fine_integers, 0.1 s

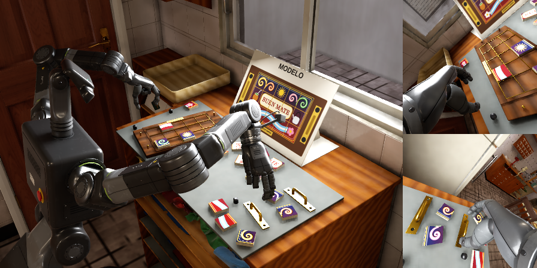R 477 -454 982, -1 1 -100, -33 -94 -1, 63, tips 15 8 125, 23 86 125, 6 86 126, -10 40 66, -21 39 59. L 453 216 985, -2 -3 -100, -100 9 2, 58, tips 15 -10 125, 24 -83 125, 6 -83 125, -10 -41 66, -22 -39 60. Base. Camera -169 -1190 1811, 44 71 -54, 83 -56 -7
47708,-45425,98234,-30889,5320,117,6304,1482,809,12455,2342,8606,12536,623,8620,12559,-1004,3998,6558,-2137,3890,5933,45278,21584,98533,20963,-22906,99,5817,1496,-1006,12459,2404,-8343,12528,608,-8305,12505,-1000,-4060,6620,-2167,-3887,5961,0,0,0

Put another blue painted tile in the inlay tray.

50759,-48870,95423,-30921,5299,-41,6310,1488,777,12455,2341,8626,12536,621,8639,12561,-1008,4007,6571,-2108,3890,5933,43704,28039,100419,21809,-22313,2,5806,1482,-1017,12460,2399,-8295,12529,603,-8293,12507,-1002,-4065,6637,-2145,-3885,5961,-11,-21,-4
